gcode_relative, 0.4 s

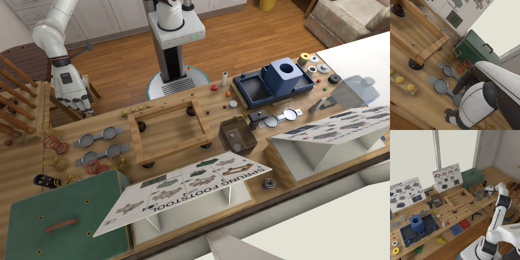R 525 -536 133, -2 -9 -100, 100 -2 -2, 26, tips 22 33 176, 21 99 178, 9 62 106, -14 57 94, -30 55 85. Base. Camera 1149 -249 798, -44 15 -89, 36 93 -2

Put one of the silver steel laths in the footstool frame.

G91 G1 X62.9 Y-29.1 Z-53.1 A-1.6 B0.1 C-0.4 S25.6
